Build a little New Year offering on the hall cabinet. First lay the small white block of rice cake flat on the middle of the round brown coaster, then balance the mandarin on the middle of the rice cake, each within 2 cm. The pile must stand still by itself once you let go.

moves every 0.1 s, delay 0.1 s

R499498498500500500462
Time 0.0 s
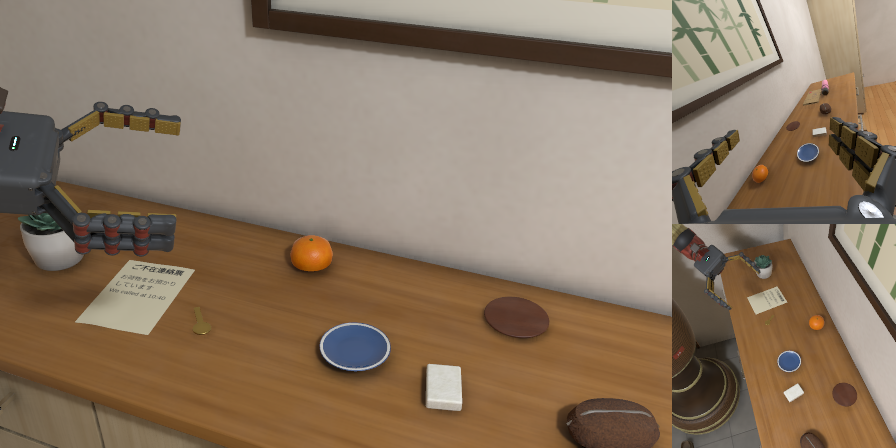C531 R464583404597519517509536407132e383478344

R504502498
R512508497500500501500
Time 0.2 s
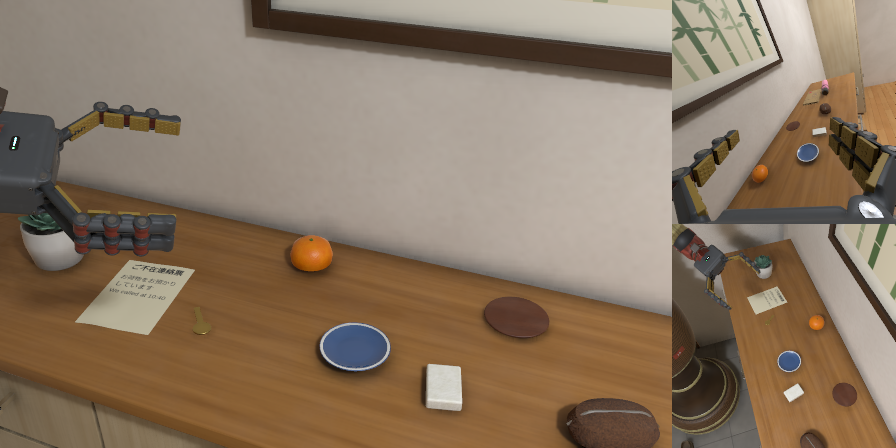C531 R465583404597519517509536407132e383478344

R524517495498501503500
R534523494495502507500
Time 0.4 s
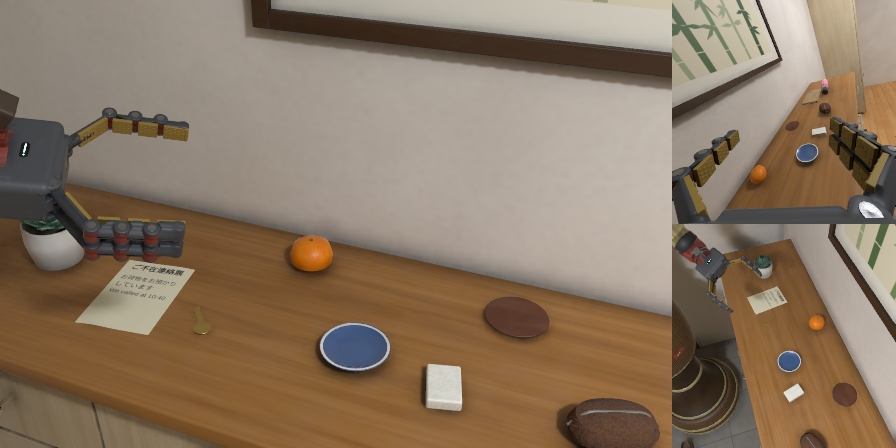C531 R469587404596521516508535407129e386479347

R540528493493502510500
R542530493492502512500
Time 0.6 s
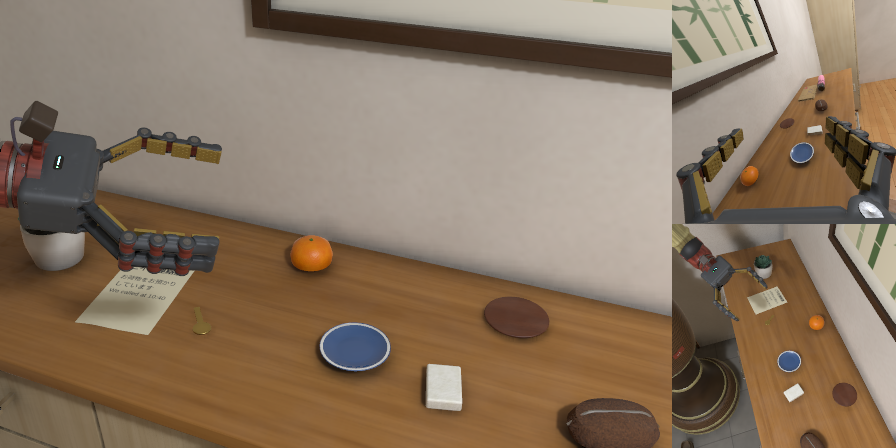C531 R477593403595528514505531405115e390480349

R542531492491503514500
R542531492491503514500
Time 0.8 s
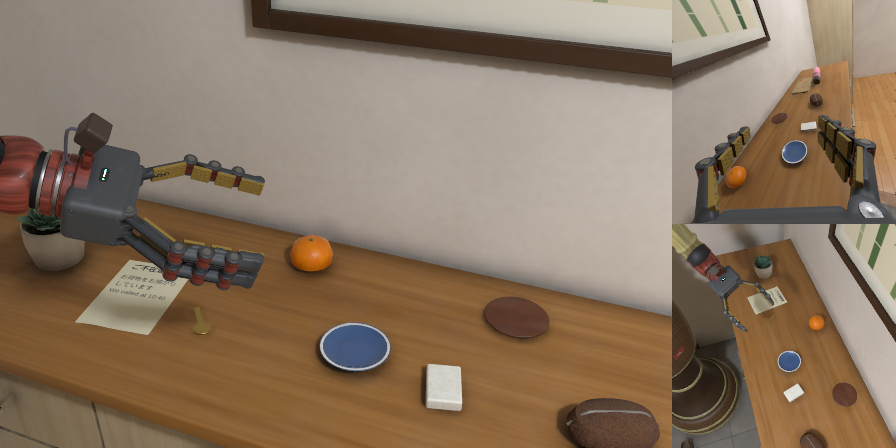C531 R486600401592537510500525403097e396482351

R542531492492503514500
R543531492492503513500
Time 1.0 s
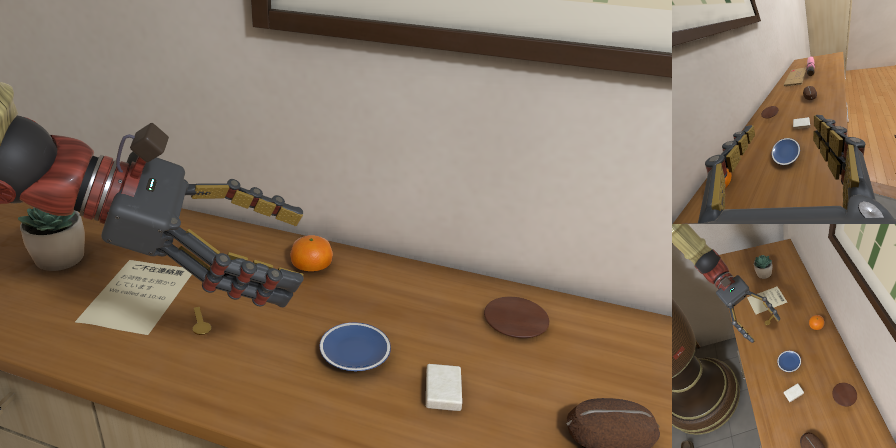C531 R495606400589546505496519402094e402483353

R544530493491503513500
R544530493491503514500
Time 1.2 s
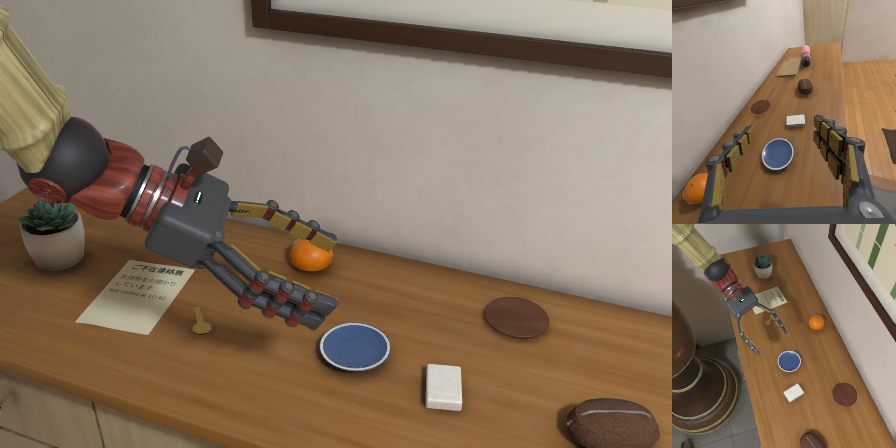C531 R504613399584554500492513401094e409486356

R543529493492502513500
R541527493493502511500
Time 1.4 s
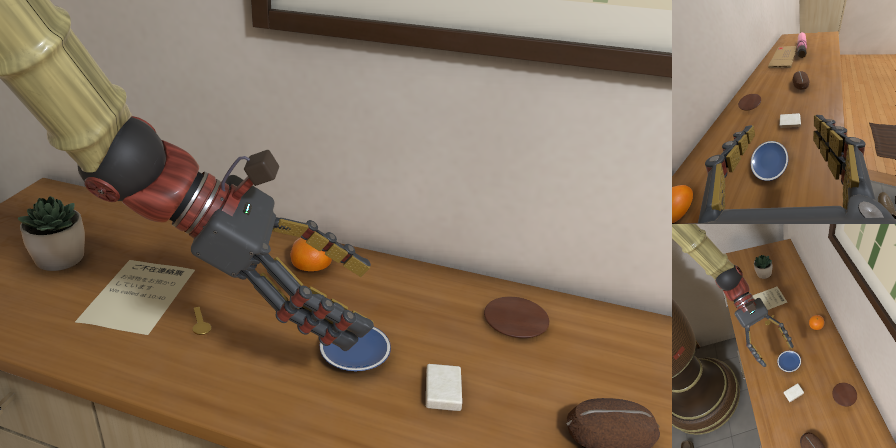C531 R513619397578562495489506401094e417489359

R535522493495501508500
R528516495497501505500
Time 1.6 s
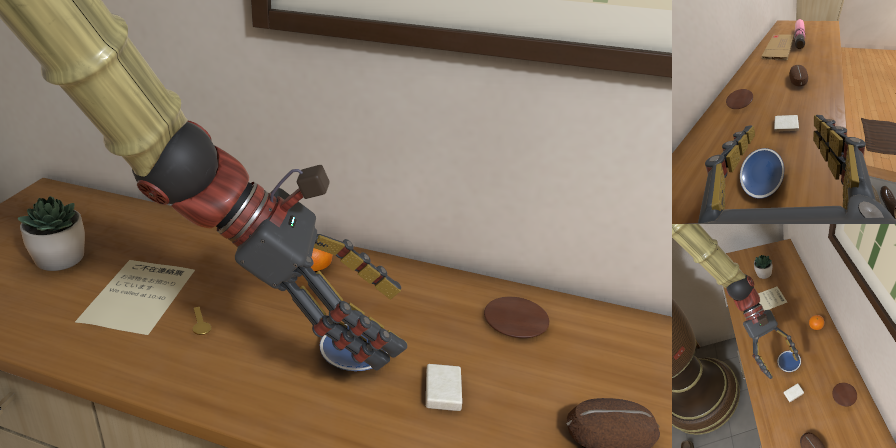C531 R521625396574566492488501401094e423492361

R517508496
R506502498
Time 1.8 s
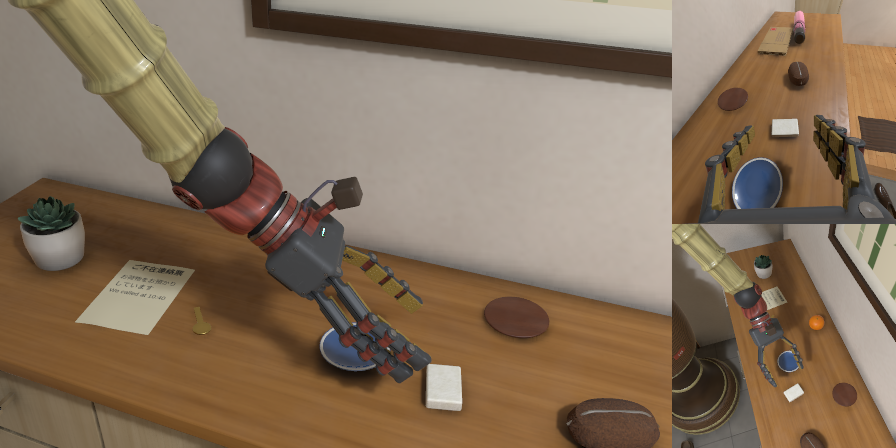C531 R525627395573568490487500401094e427494362

hold
R498498499
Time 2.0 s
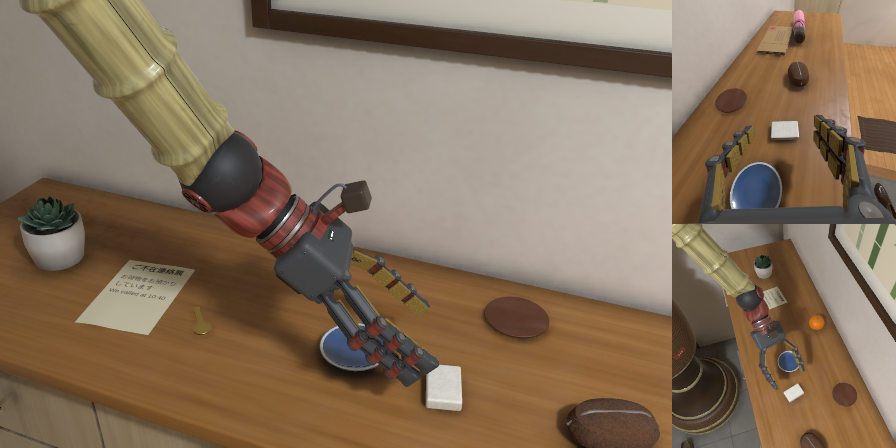C531 R525627395573568491487500401094e427494362

hold
hold
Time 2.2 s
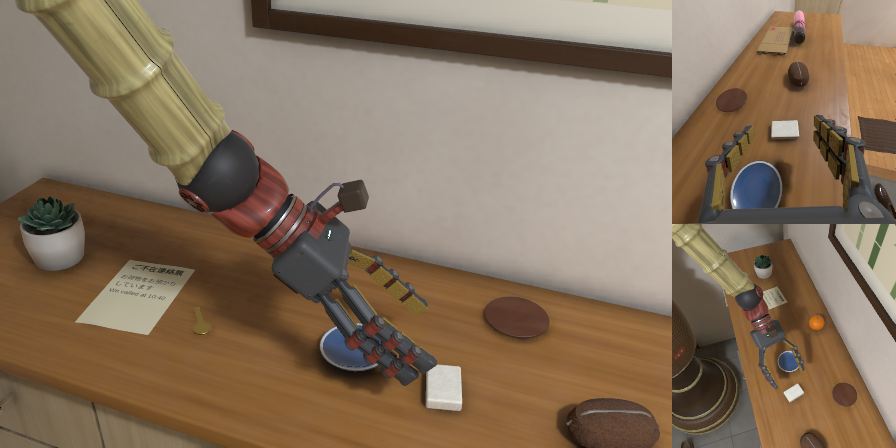C531 R525627395573568491487500401094e427495362

hold
hold
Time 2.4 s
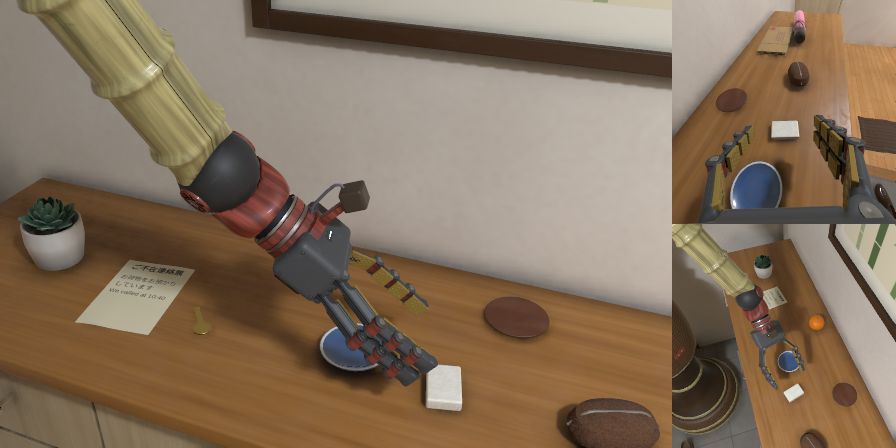C531 R526627396573568491487500401094e427495362

hold
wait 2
R499498498
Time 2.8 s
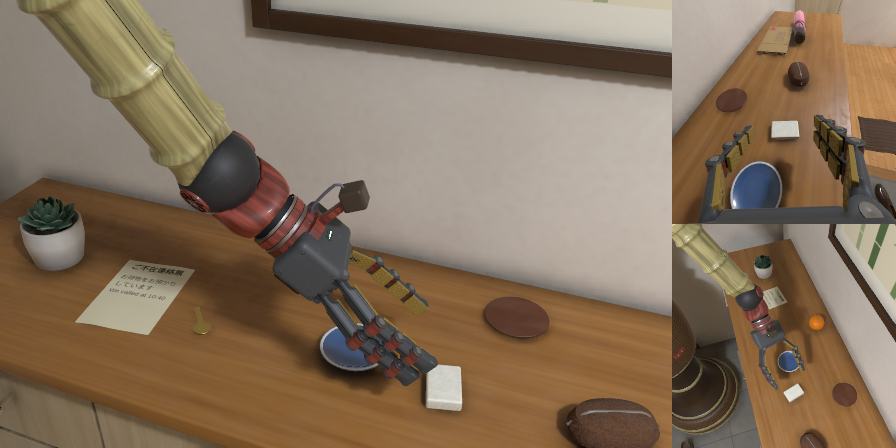C531 R525627396573568491487500401094e427495362

R499497497
hold
hold
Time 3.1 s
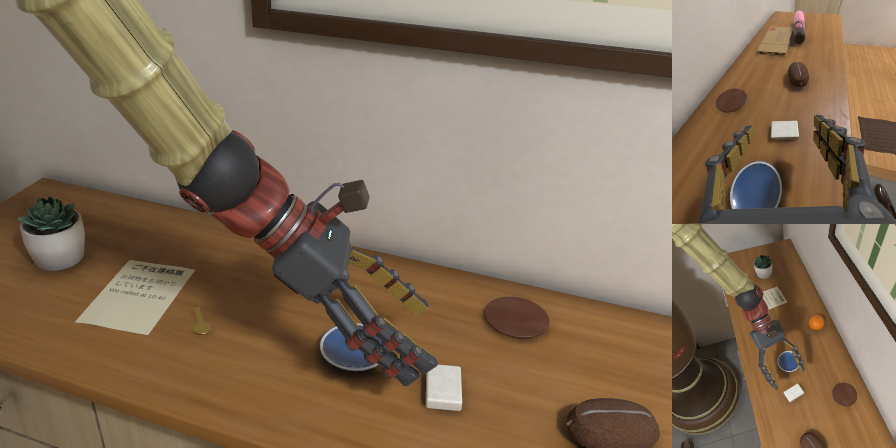C531 R525627395573568491487500401094e427494362

hold
R499498499
R500499499500500500483
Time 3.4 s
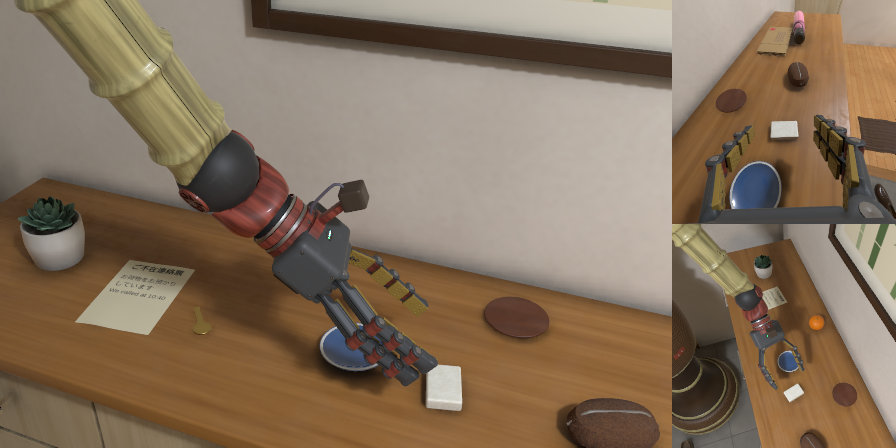C531 R525627395573568491487500401094e427494362

R505506498
R511515497500501500500
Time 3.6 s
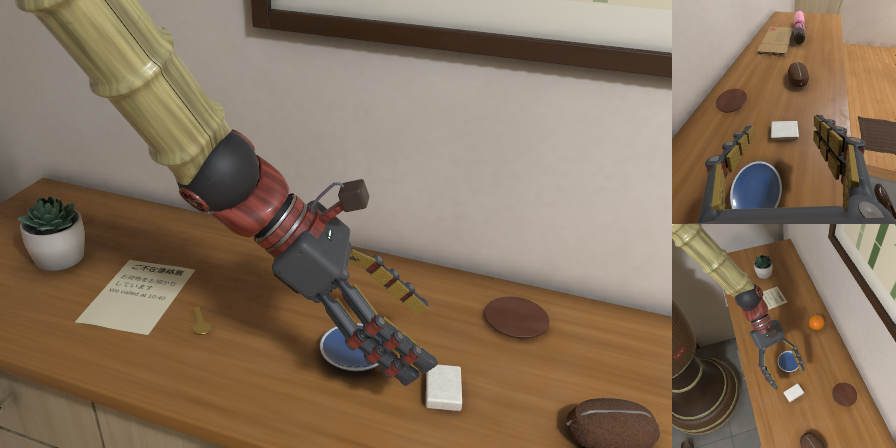C531 R526628395573568491487500401094e428495362

R516524497
R517528497500501500500
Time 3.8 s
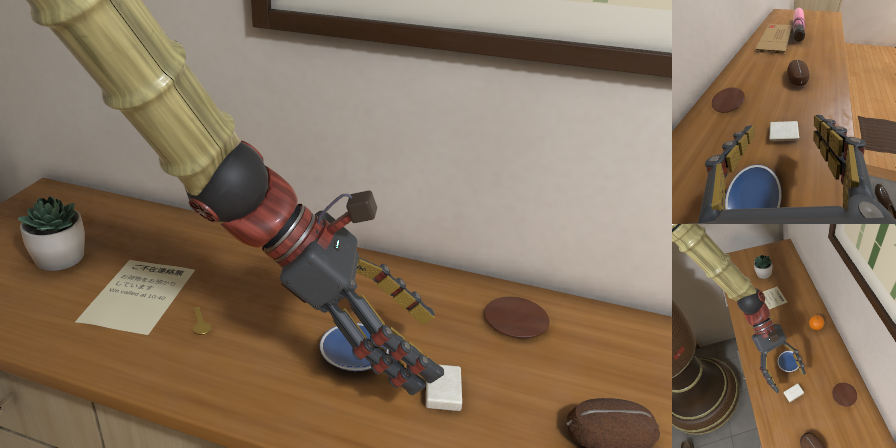C531 R529633395573568490486500401091e432499364

R512524497
R505516498
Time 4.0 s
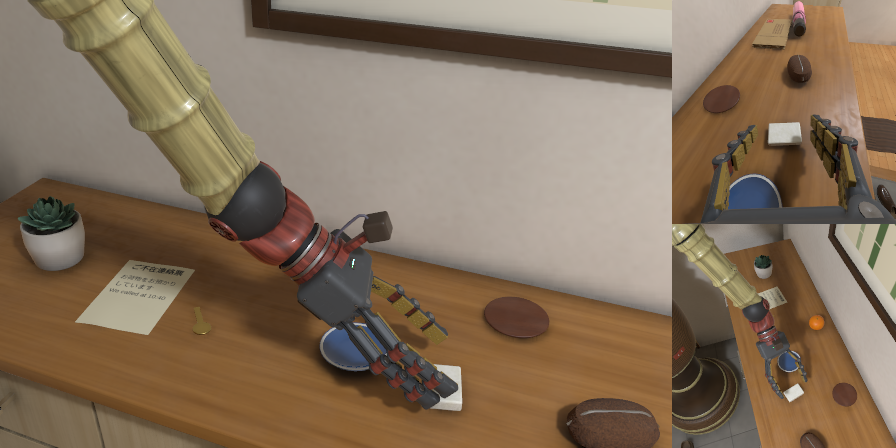C531 R532639394572568489486499401077e436503366

R500505498501500499500
hold
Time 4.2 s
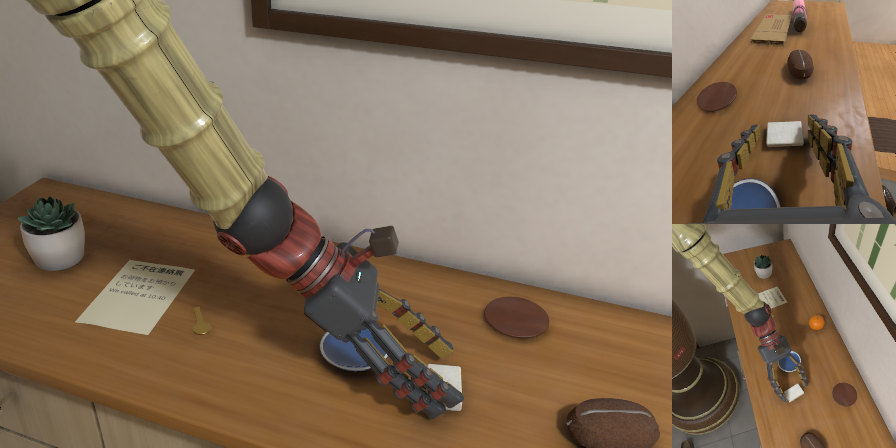C531 R533641394573568489486500401077e436505366

hold
R500499499
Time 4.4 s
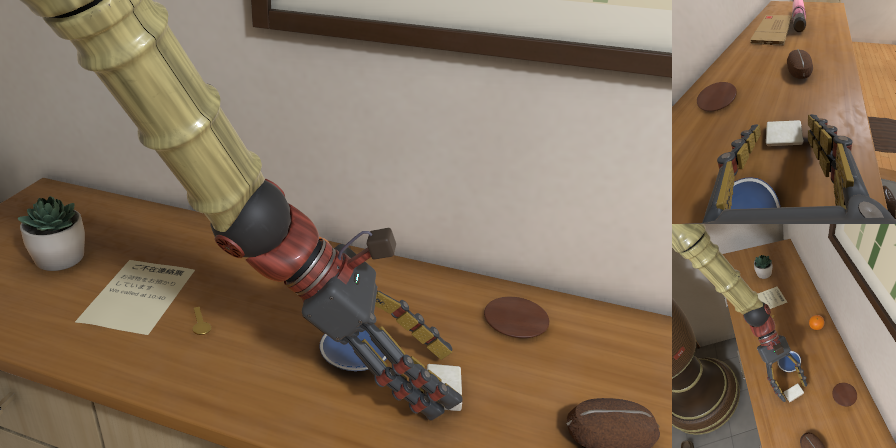C531 R532640394573568490486500401077e436505366

hold
hold
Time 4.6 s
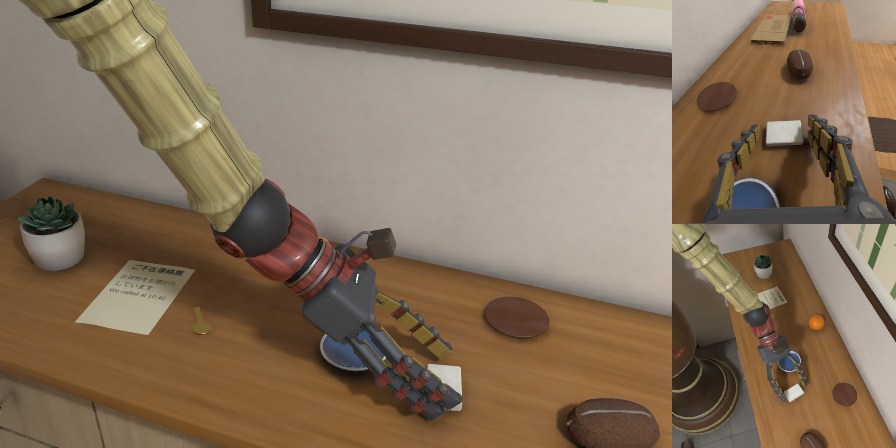C531 R533641394573568490486500401077e436505366

R499498499500500500477
hold
R499498498
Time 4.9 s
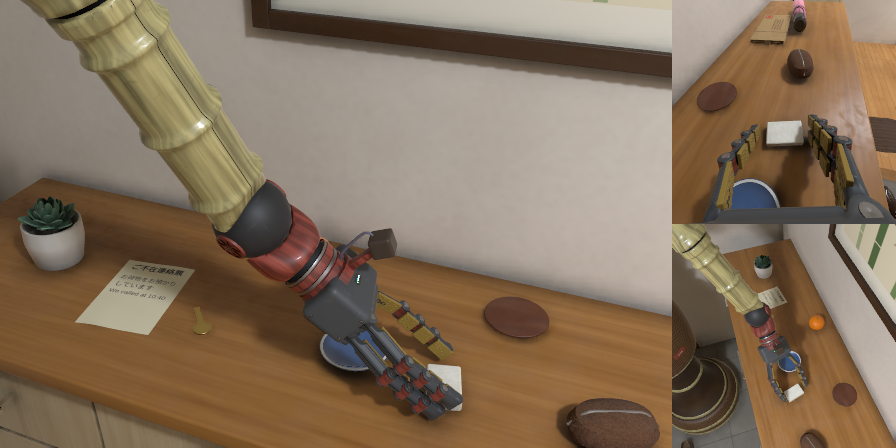C531 R533641394573568489486500401077e436505366

hold
hold
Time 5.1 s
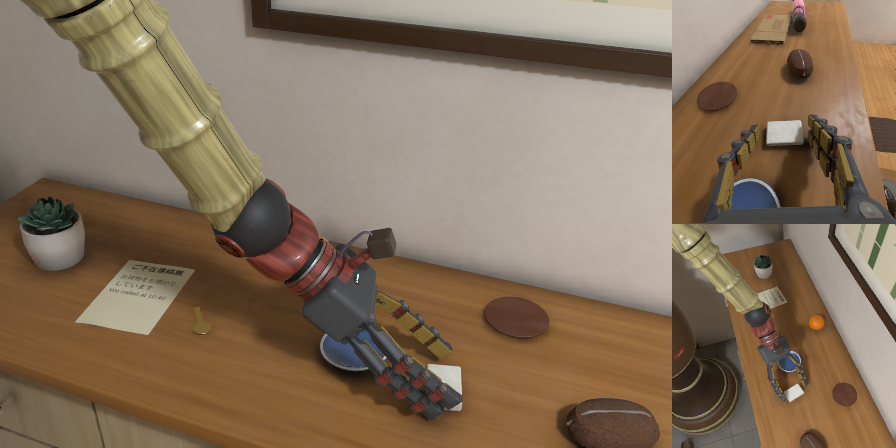C531 R532641394573568489486500401074e436505366

hold
hold
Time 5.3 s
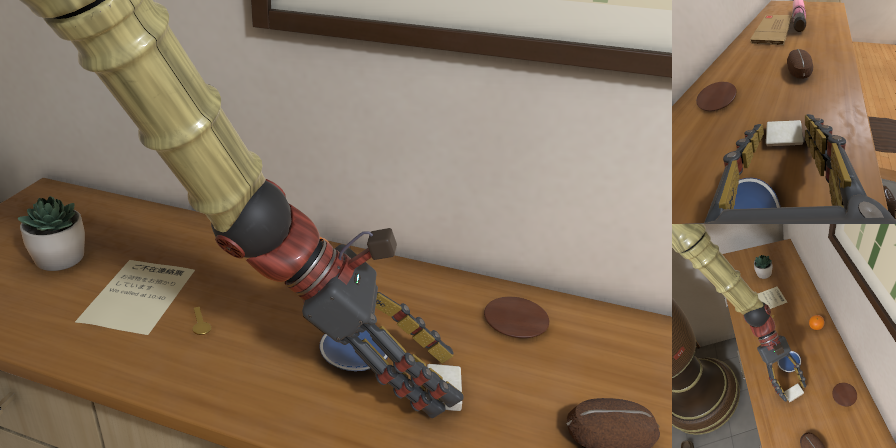C531 R533641394573568489486500401060e436505366

hold
hold
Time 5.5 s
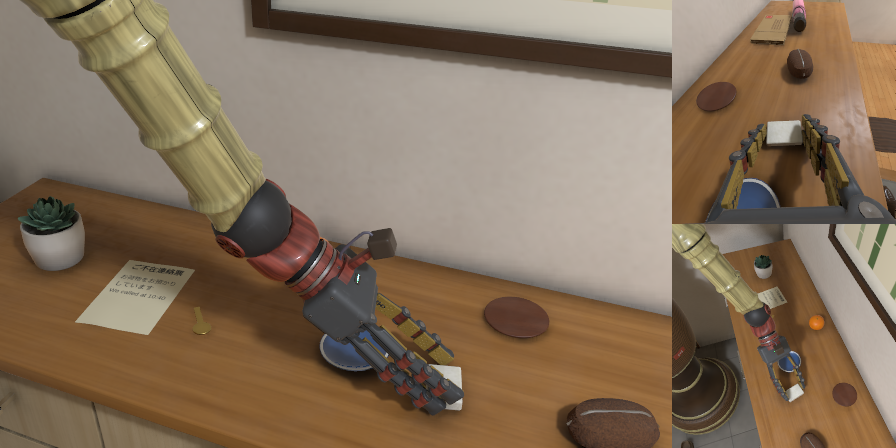C531 R533641394573568489486500401056e436505366

hold
hold
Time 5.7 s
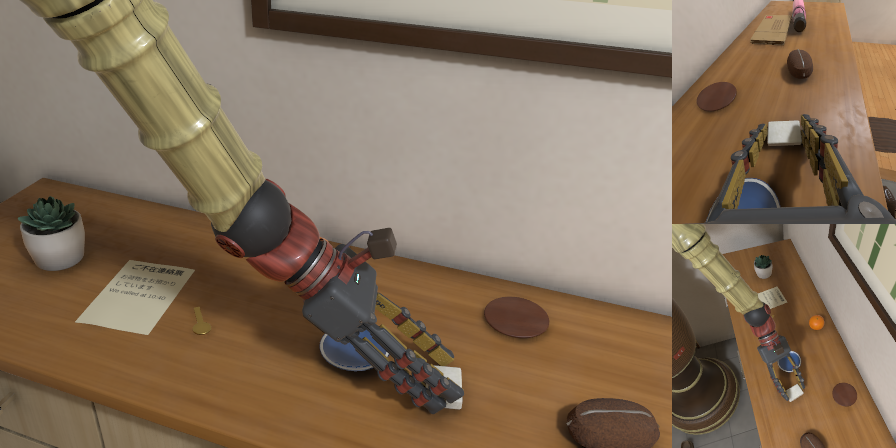C531 R533641394573568489486500401055e436505366

R500488500
R502477504
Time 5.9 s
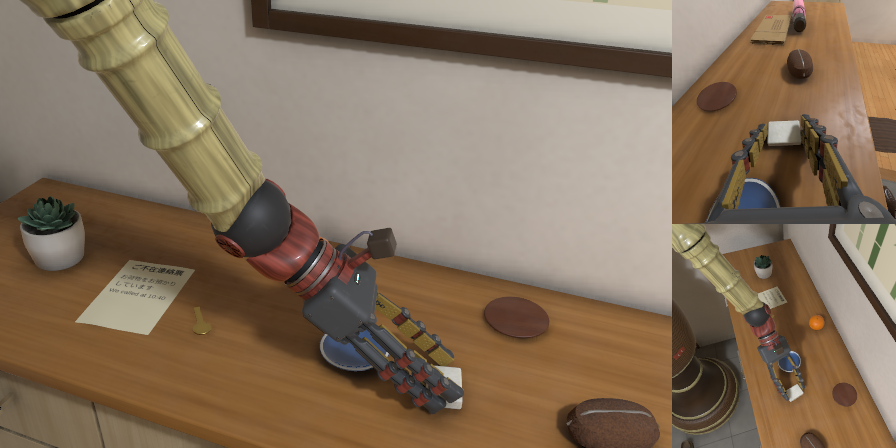C531 R532640394573568489486500401054e436504366

R506464512500497500500
R509462521500493500500
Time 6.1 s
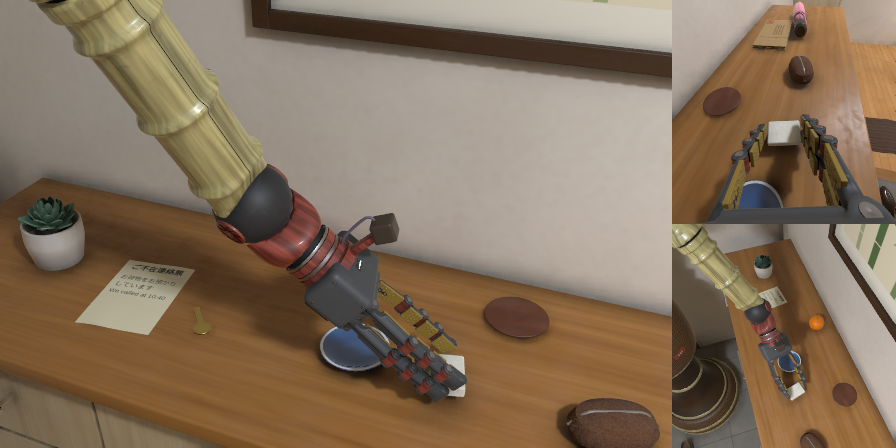C531 R534633397573568490487500401054e434501365

R515470534500490500500
R519485543500488500500
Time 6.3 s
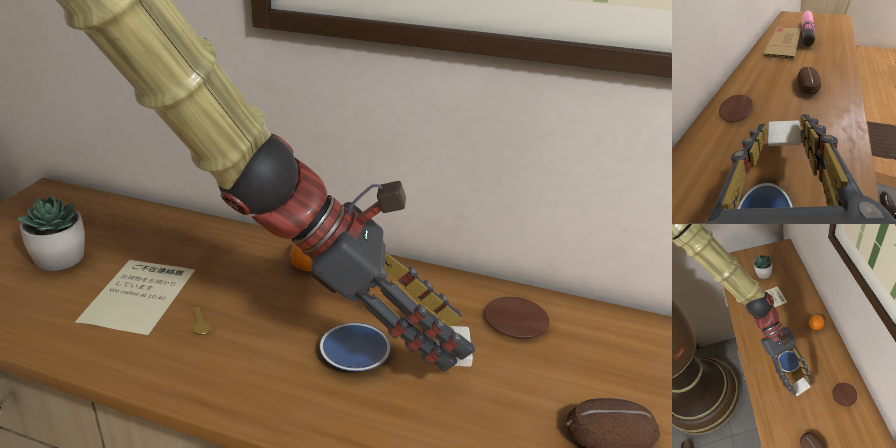C531 R537626403574568495494500400054e433498364

R522499548500488500500
R521505546501488500500
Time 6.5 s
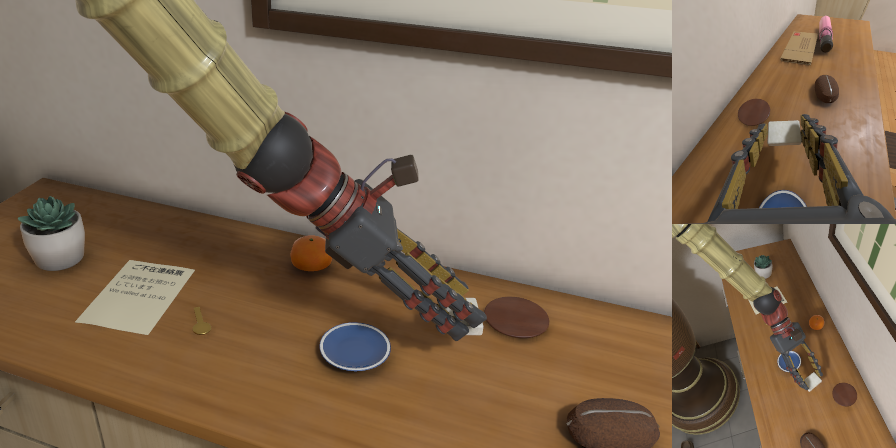C531 R541626413573568501502499400054e435501367

R517507537501491500500
R511505525
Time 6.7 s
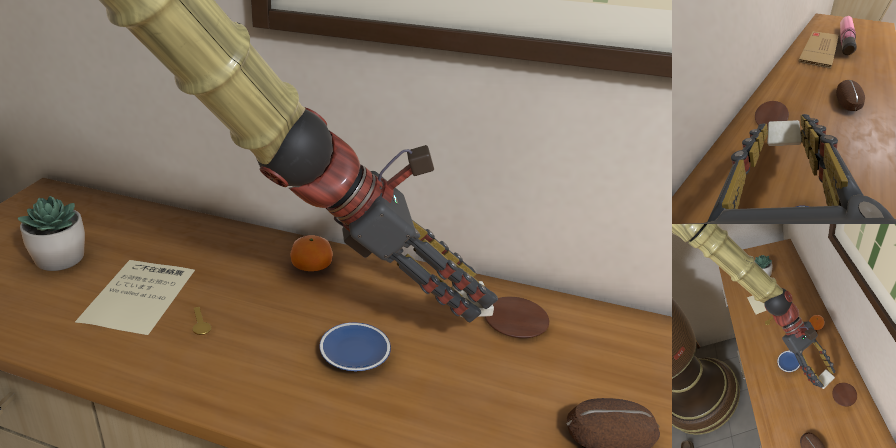C531 R545628422573568506509500400054e437505370

R505502512501498499500
hold
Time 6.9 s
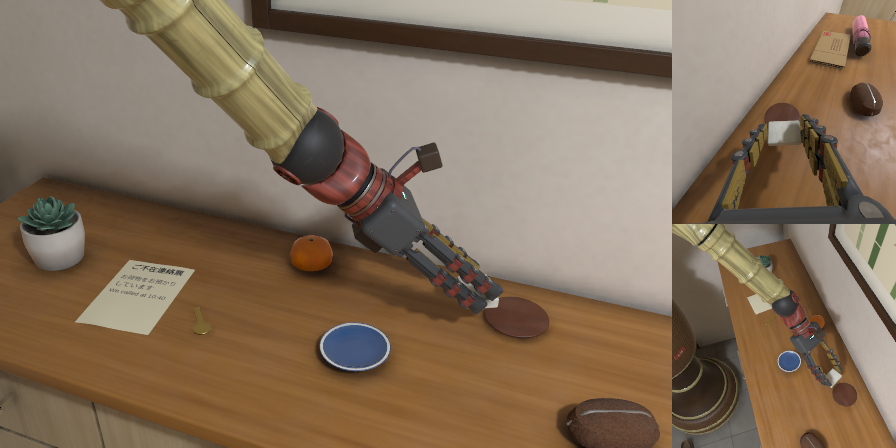C531 R547629425573568507510500400054e438507371

hold
R499498498
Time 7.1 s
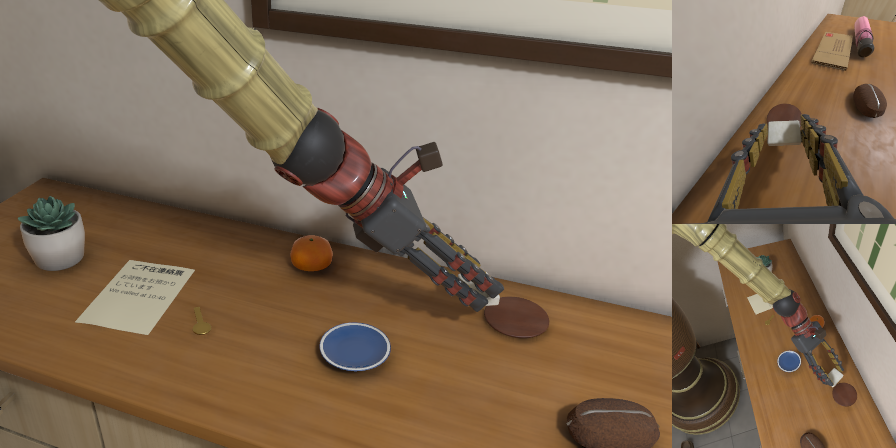C531 R547629425573568508510500401054e438507371

hold
hold
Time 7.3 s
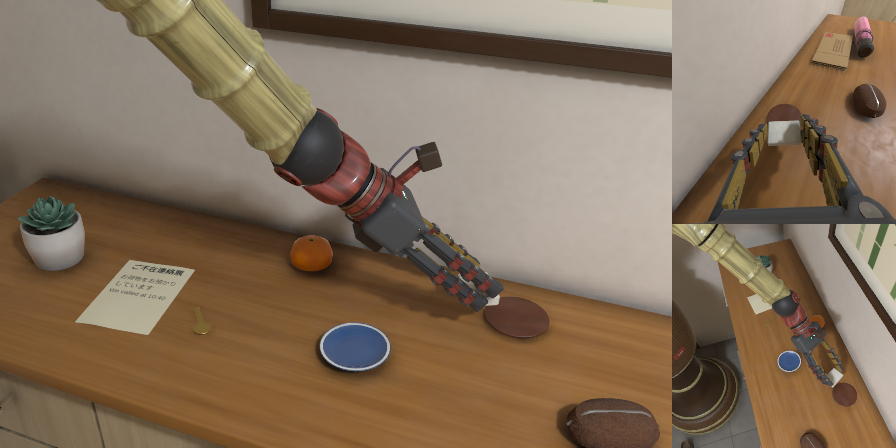C531 R547629425573568508510500401054e438507371

hold
R507500499
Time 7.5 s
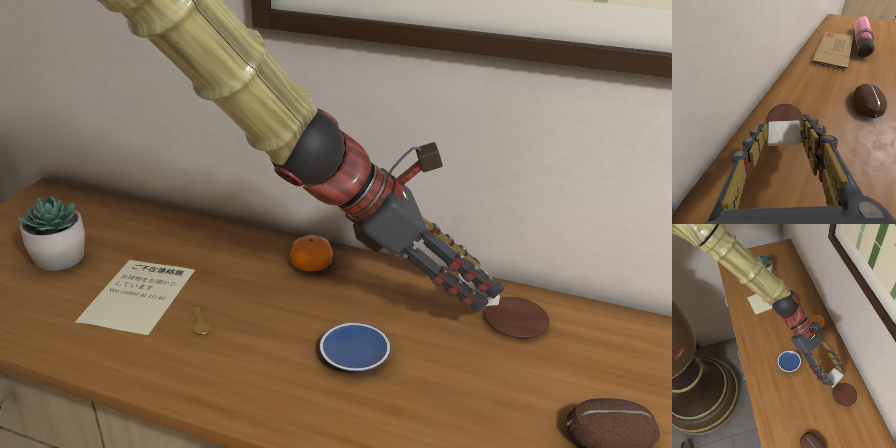C531 R547629425573568508510500401054e438507371

R516503500
R527509501
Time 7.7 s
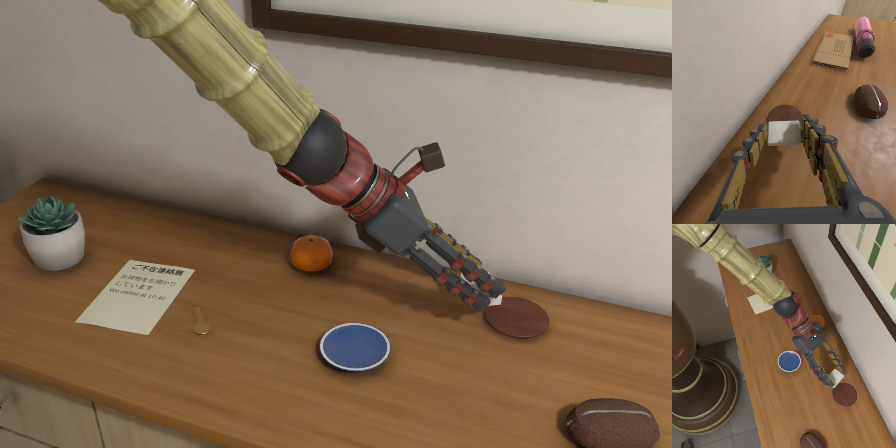C531 R550630425573568508510500401054e440509372

R531514502
R525517501
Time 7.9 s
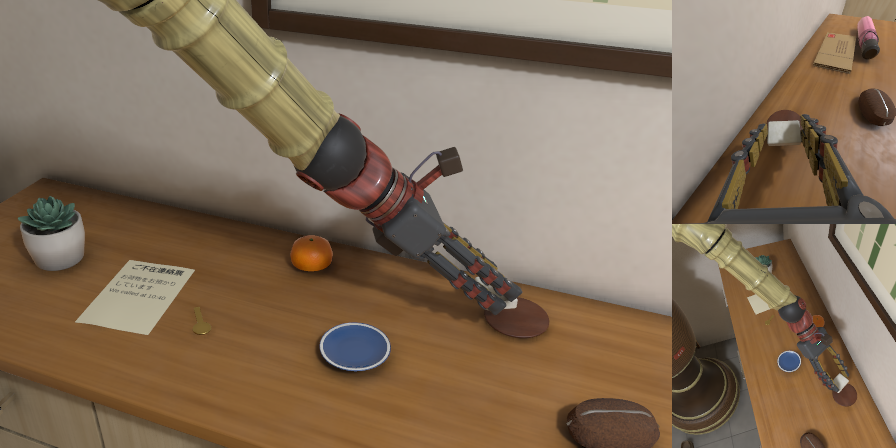C531 R556633426573568508510500401054e445513373

R515515500500499500500
R505511499
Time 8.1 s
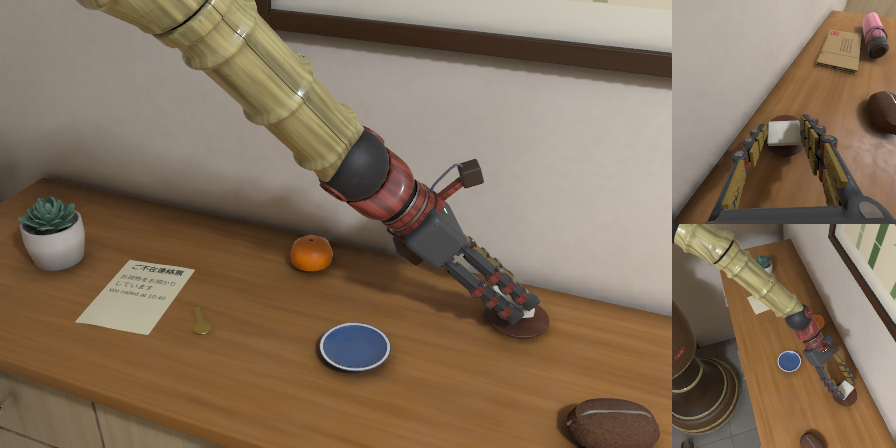C531 R560637427573568508511500401054e447517374

R501507498
hold
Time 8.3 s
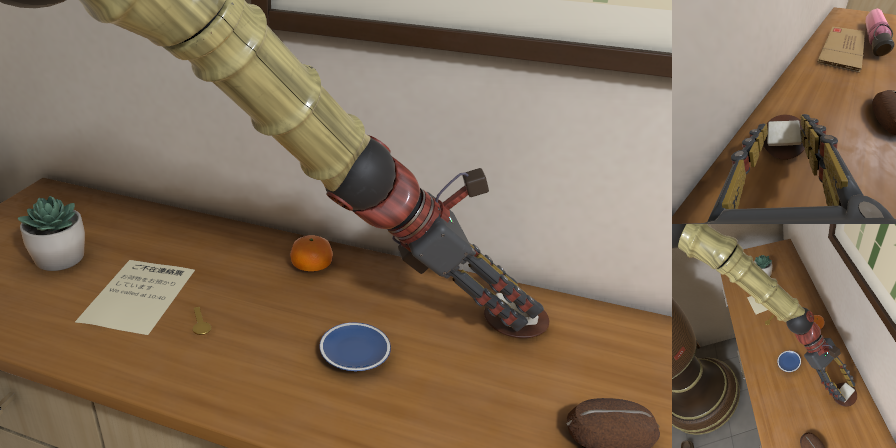C531 R561639427573568508511500401054e448518374

hold
hold
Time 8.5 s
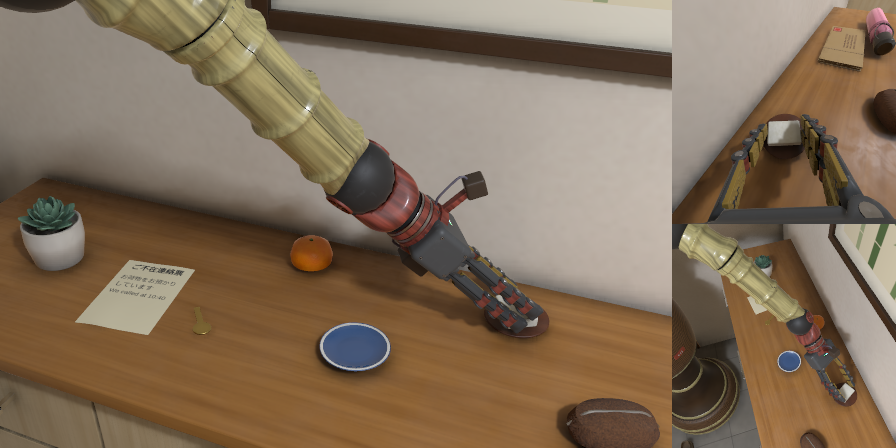C531 R561639427573568508511500401054e448519374

hold
R499498498500500500520
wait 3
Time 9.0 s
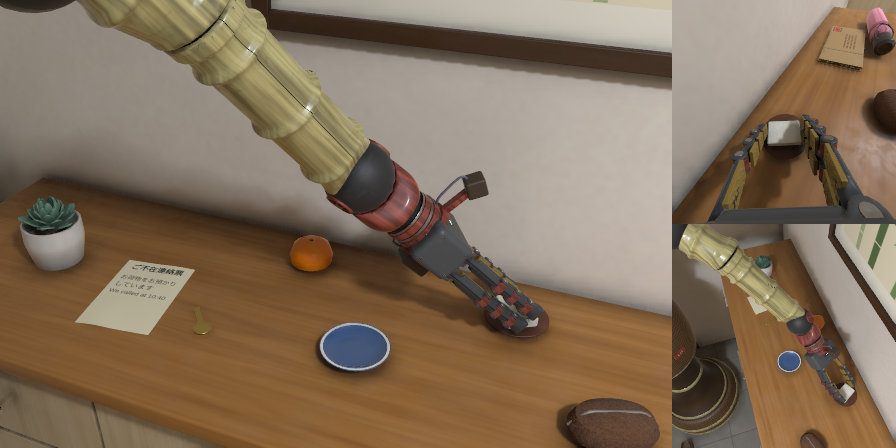C531 R561639427573568508511500401054e449519374

hold
hold
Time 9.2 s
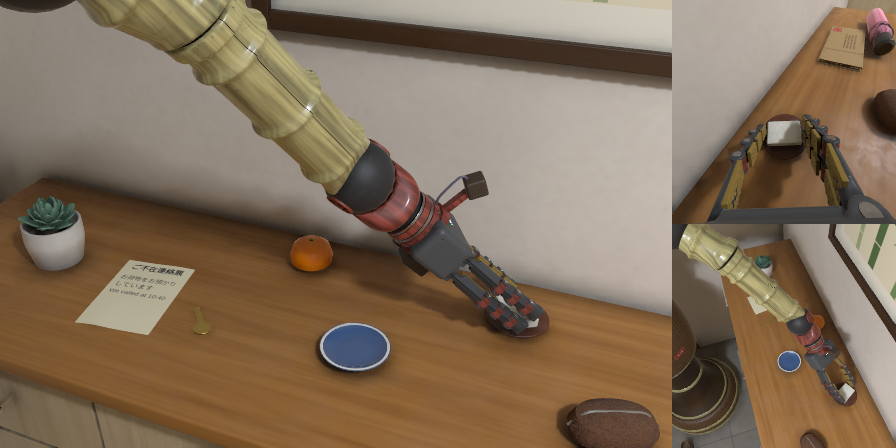C531 R561639427573568508511500401065e448519374

hold
hold
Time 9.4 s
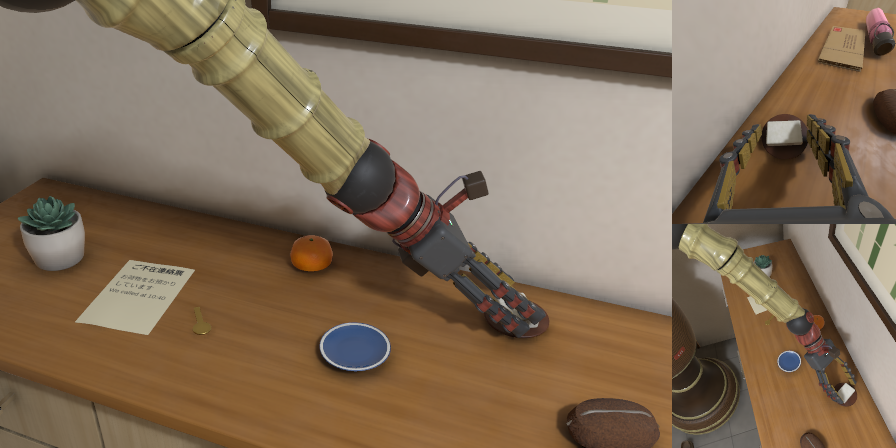C531 R561639427573568508511500401074e448519374

hold
R497487499
R494475500500500500521
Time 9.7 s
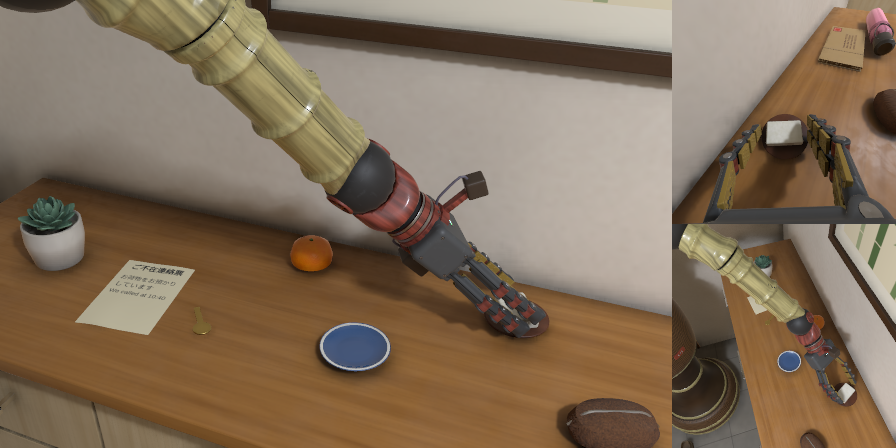C531 R561639427573568508511500401074e448518374

R486461503
R475459505
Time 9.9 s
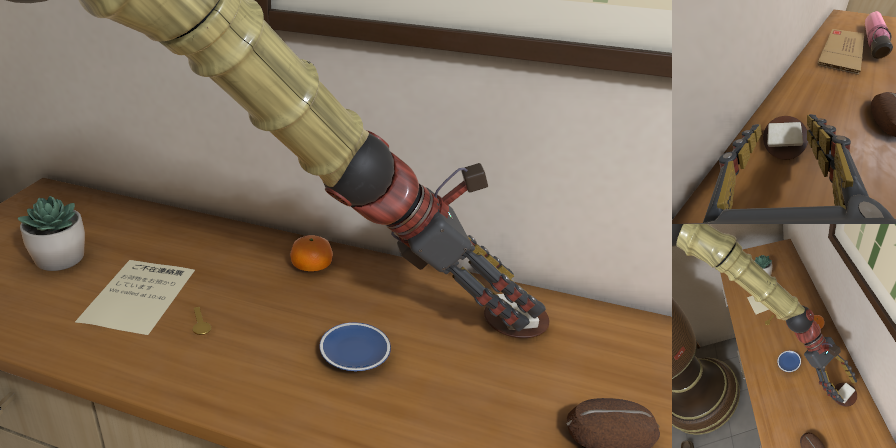C531 R560633427573568508511500401074e445513373

R463463510501499499500
R453475513500497499500
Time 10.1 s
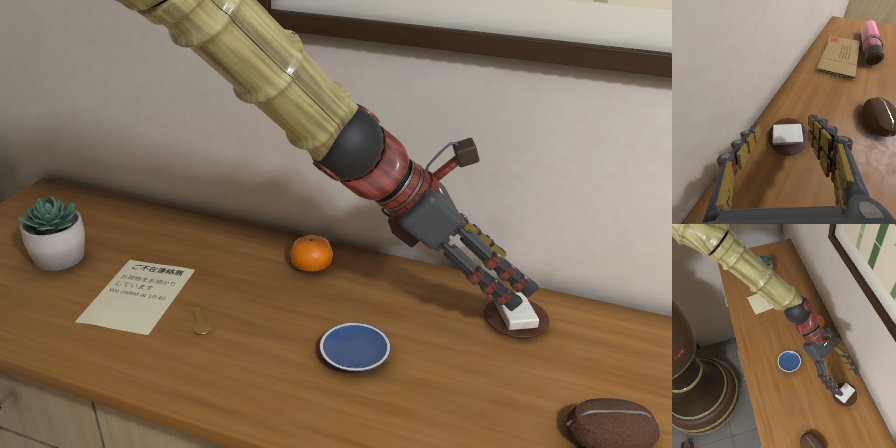C531 R554624429573568508511500401084e439506372

R446488515500494499500
R445495517500492499500
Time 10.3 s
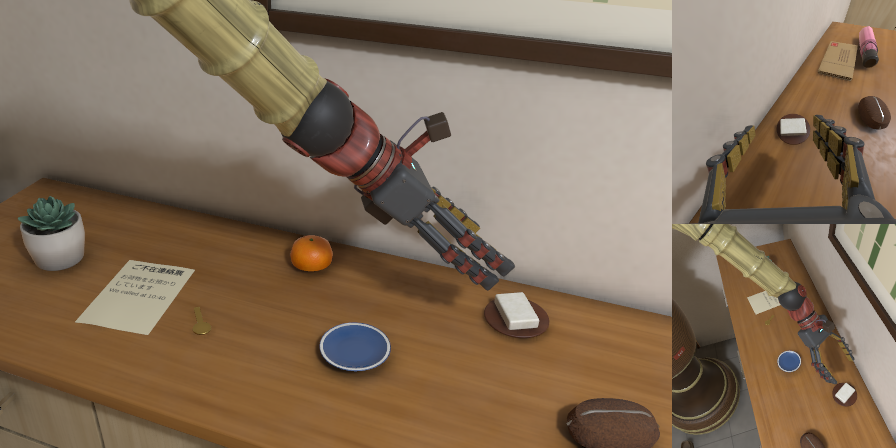C531 R544620432574567510514500401095e433502372

R444499517501491499500
R445499517501491498500
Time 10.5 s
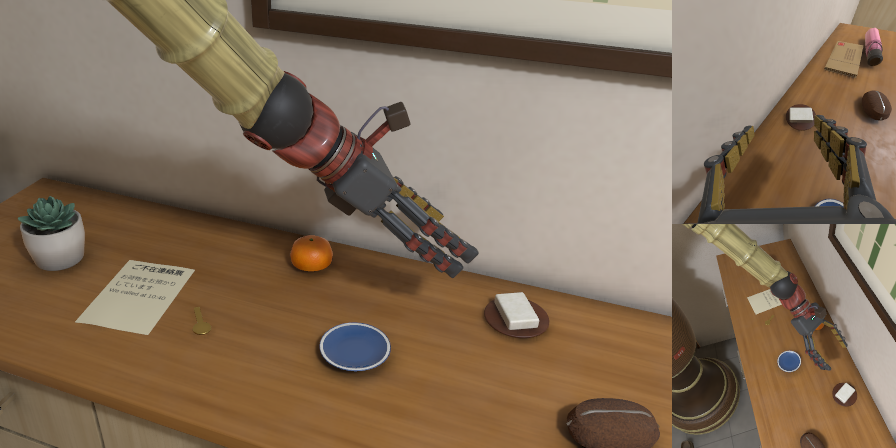C531 R533620436574566515520500402095e427499372

R444499516501491498500e477491505
R444501516500491499500
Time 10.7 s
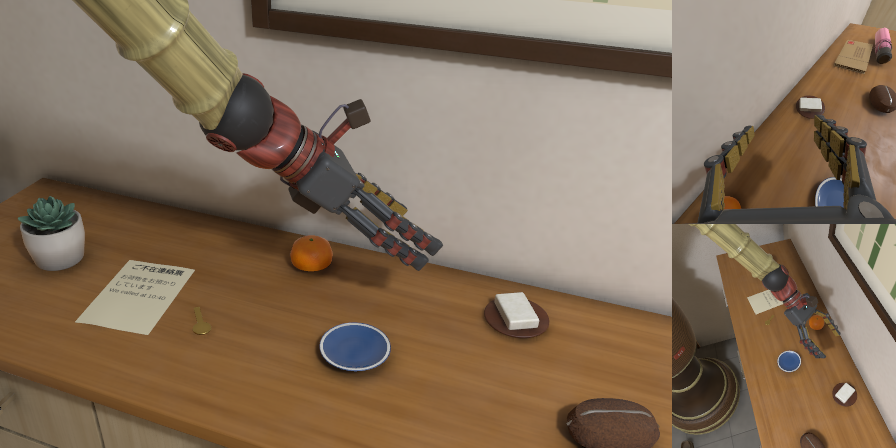C531 R522620440574565520526500403095e421497372

R445503517501490499500
R445507517501490499500
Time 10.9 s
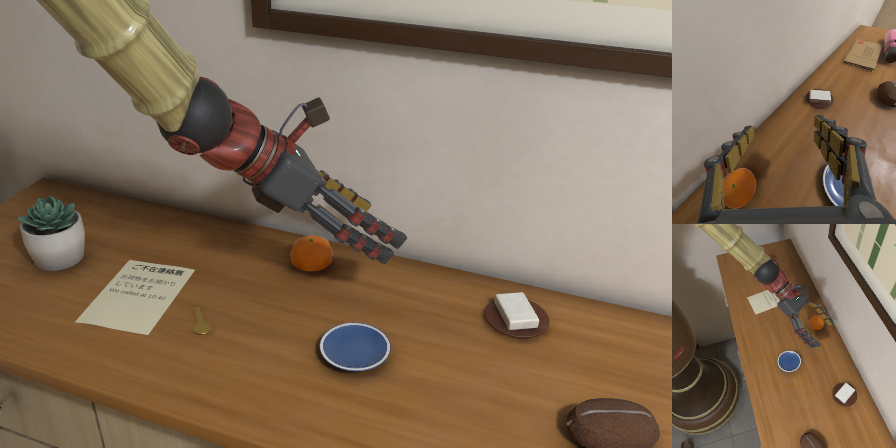C531 R511620443573564525532500405095e417495372

R447510516501491499500
R451512515500492499500
